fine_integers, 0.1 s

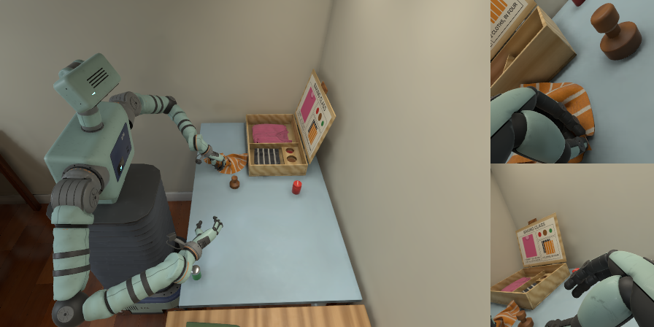R 410 -202 205, -9 94 -34, 97 15 17, 39, tips 13 13 105, 18 65 106, 3 65 106. L 419 251 12, 0 0 -100, -99 -16 0, 0, tips 13 -36 103, 18 -47 104, 4 -47 103. Base. Camera 512 -771 1042, 3 72 -70, 100 -2 2
40988,-20236,20545,-12532,-16615,-10787,3912,1278,1339,10475,1766,6500,10567,338,6521,10594,41925,25082,1151,23910,-20331,23,0,1308,-3562,10259,1771,-4742,10402,357,-4658,10331,0,0,0

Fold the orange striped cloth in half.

41019,-20224,20549,-12533,-16618,-10786,3898,1310,1366,10473,1762,6518,10568,340,6531,10591,41880,25077,1208,23909,-20323,0,0,1442,-4596,9853,1753,-4041,10184,364,-4493,10257,6,3,0
